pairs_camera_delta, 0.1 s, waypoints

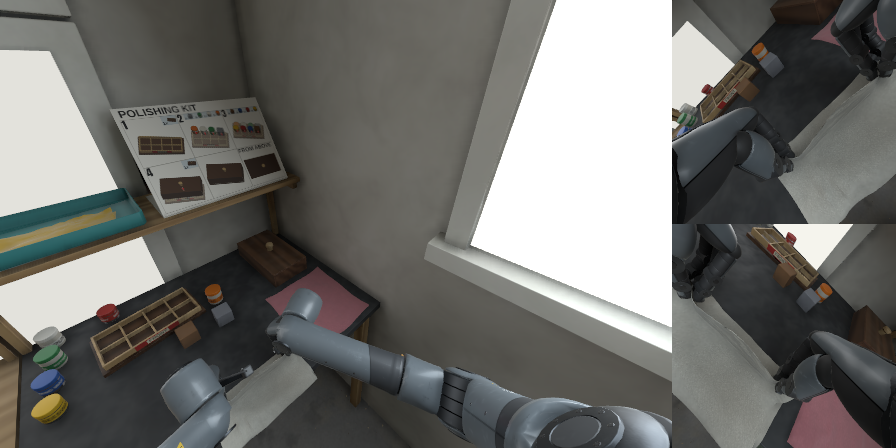R -142 355 709, 14 89 43, -80 -15 57, 0, tips 15 41 124, 24 50 125, 6 50 126, -13 47 121. L -274 421 599, 10 91 40, 57 28 -77, 0, tips 14 -37 124, 24 -48 124, 6 -49 125, -13 -48 121. Base. Head -25 32. Camera 721, 0 -85 -53

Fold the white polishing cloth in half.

R: position x=-2 y=+2 z=+5 rotation rx=-1.0 ry=+1.0 rz=-1.6 thumb thumb_x=+5 thumb_y=+29 thumb_z=-13 index index_x=-1 index_y=-17 index_z=-7 middle middle_x=+0 middle_y=-10 middle_z=-5 ring ring_x=+0 ring_y=+0 ring_z=+0 | L: position x=-3 y=+3 z=+5 rotation rx=-1.7 ry=+0.6 rz=-0.8 thumb thumb_x=+6 thumb_y=-30 thumb_z=-14 index index_x=-1 index_y=+17 index_z=-8 middle middle_x=+0 middle_y=+10 middle_z=-6 ring ring_x=+0 ring_y=+0 ring_z=+0 | base forward=+0 left=+0 turn_left=+0.0
